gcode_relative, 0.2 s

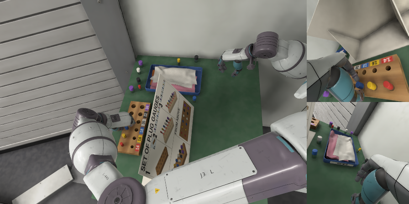R 442 -101 88, 0 -1 -100, 100 9 0, 36, tips 21 29 154, 30 86 154, 6 86 154. L 616 459 50, 21 -12 -97, 38 92 -3, 14, tips 22 -34 153, 23 -82 155, 9 -54 91. Base. Camera 122 564 945, 47 -27 -84, -68 -72 -14

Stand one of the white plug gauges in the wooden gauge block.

T2 G91 G1 X0.0 Y-0.1 Z8.6 A0.0 B0.0 C0.0 S13.9
